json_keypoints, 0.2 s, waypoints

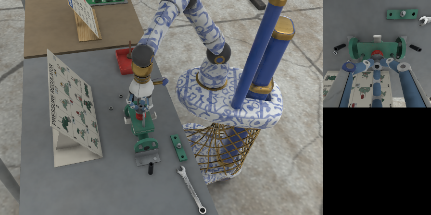R 353 353 195, 0 0 -100, 10 99 0, 19, tips 0 -17 146, 14 8 146, -17 9 146. Base. Camera 221 1095 1063, 4 -65 -76, -99 -14 7
{"arm": {"points": [352.5, 352.7, 314.7, 351.1, 333.8, 194.6, 355.0, 372.3, 194.8], "thumb": [0.0, -16.6, 146.3], "index": [14.3, 8.1, 146.3], "middle": [-16.7, 9.1, 146.4]}, "base": [0.0, 0.0, 0.000]}

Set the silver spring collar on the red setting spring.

{"arm": {"points": [352.7, 352.6, 314.9, 352.0, 340.9, 194.8, 354.4, 365.0, 194.9], "thumb": [0.0, -9.7, 143.1], "index": [6.2, 3.5, 142.3], "middle": [-9.5, 3.4, 142.4]}, "base": [0.1, 0.0, 0.000]}
